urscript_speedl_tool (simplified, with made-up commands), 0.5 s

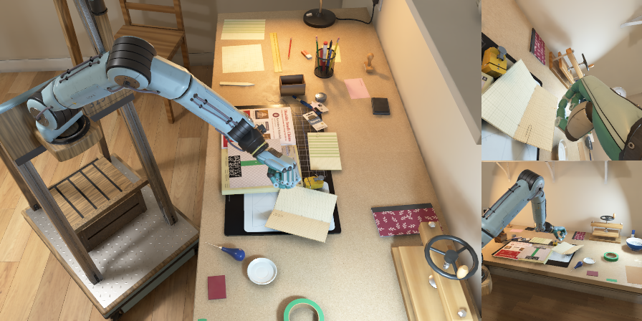R 88 1037 832, 13 85 -51, 92 -30 -27, 0, tips 17 39 106, 19 51 108, 7 43 68, -10 41 60, -22 40 55. Camera 1152, -3 73 68, 100 5 0

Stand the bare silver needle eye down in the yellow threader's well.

speedl(in_tool([0.107, 0.058, -0.034, -0.39, -0.31, -0.77]), a=5)
rq_move(254)
set_thumb([0.002, 0.003, -0.001])
set_index([0.000, 0.000, 0.000])
set_middle([0.000, 0.002, -0.002])
set_ring([0.000, 0.002, -0.002])
set_little([-0.001, 0.002, -0.002])
